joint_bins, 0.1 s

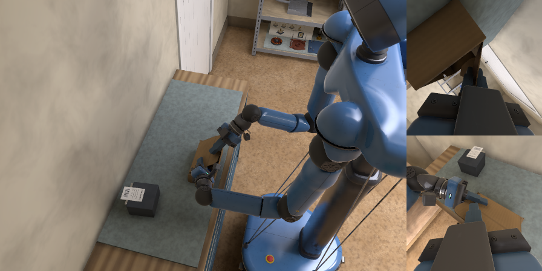R joints -26 -9 128 14 -70 -16, 451 24 197, 56 53 -64, 69 -73 0, 0. L joints 3 0 91 69 -76 46, 499 35 115, 30 -89 -35, 68 -5 73, 10. Torso joints 703. Base. Camera 280 836 1336, 16 -60 -78, -97 -26 0

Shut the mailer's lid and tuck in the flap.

128 126 128 129 130 127 0 128 128 128 128 128 128 0 128 128 128 128
